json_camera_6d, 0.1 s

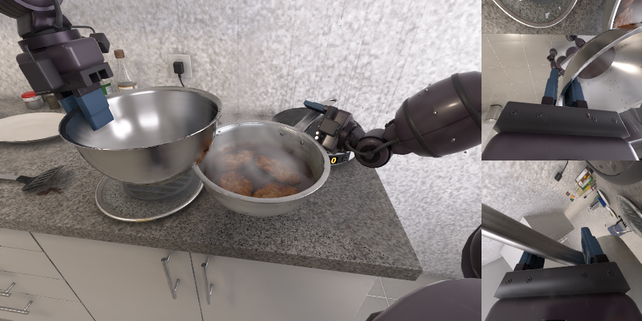R 155 -101 623, -76 -43 49, -42 90 13, 62. L -223 -64 384, 21 84 51, 95 -4 -32, 15. Camera 1343, 0 -82 -58
{"right": {"position": [0.155, -0.101, 0.623], "rotation": [0.492, 0.107, 0.864, -0.424, 0.896, 0.131], "gripper": 0.062}, "left": {"position": [-0.223, -0.064, 0.384], "rotation": [0.253, -0.545, 0.800, 0.945, -0.036, -0.324], "gripper": 0.015}}

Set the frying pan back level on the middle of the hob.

{"right": {"position": [0.190, -0.116, 0.632], "rotation": [0.506, 0.186, 0.842, -0.488, 0.867, 0.101], "gripper": 0.052}, "left": {"position": [-0.223, -0.064, 0.382], "rotation": [0.253, -0.545, 0.799, 0.944, -0.042, -0.328], "gripper": 0.000}}
